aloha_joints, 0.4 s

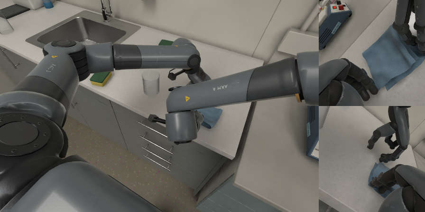R joints 110 14 -109 98 -118 65 -57, 434 110 18, 4 2 -100, 100 -5 4, 96, tips 17 -11 123, 29 104 124, 6 105 125, -13 41 67. L joints 59 56 -66 94 91 -54 -48, 611 141 22, 17 14 -97, -6 99 13, 36, tips 16 -21 123, 26 -73 125, 6 -73 125, -13 -41 66. Torso joints 717. Camera 115 38 555, 54 31 -79, 50 -87 0
[1.023, 0.983, -1.145, 1.642, 1.596, -0.934, -0.830, 0.37, 0.016, -0.021, 0.123, 0.026, -0.073, 0.125, 0.006, -0.073, 0.125, -0.013, -0.041, 0.066, 1.914, 0.242, -1.898, 1.717, -2.054, 1.140, -0.992, 1.00, 0.017, -0.011, 0.123, 0.029, 0.104, 0.124, 0.006, 0.105, 0.125, -0.013, 0.041, 0.067, 0.717]

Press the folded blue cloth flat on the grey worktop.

[1.023, 0.978, -1.148, 1.635, 1.594, -0.934, -0.832, 0.38, 0.017, -0.021, 0.123, 0.026, -0.075, 0.126, 0.006, -0.073, 0.125, -0.013, -0.040, 0.066, 1.900, 0.230, -1.908, 1.704, -2.067, 1.133, -0.986, 0.99, 0.017, -0.011, 0.123, 0.029, 0.104, 0.125, 0.006, 0.105, 0.125, -0.013, 0.041, 0.067, 0.717]
